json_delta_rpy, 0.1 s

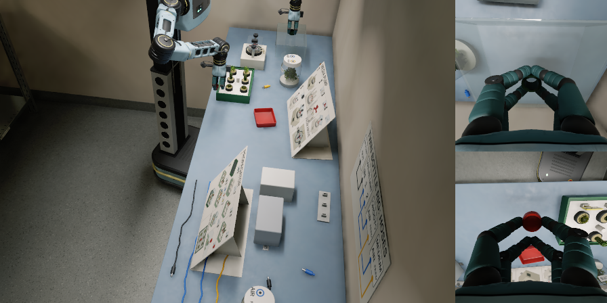R 320 -237 181, -1 0 -100, -25 97 0, 24, tips 19 -18 130, 19 22 131, -19 5 130, -19 -6 130. L 489 413 186, 1 0 -100, -30 95 0, 0, tips 19 7 130, 19 -7 130, -19 -12 131, -19 13 131. Base. Camera 990 -1766 1425, -26 65 -71, 92 39 2

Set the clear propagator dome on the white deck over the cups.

{"right": {"grip": 0.08}, "left": {"position": {"x": -0.8, "y": -1.2, "z": 22.9}}}
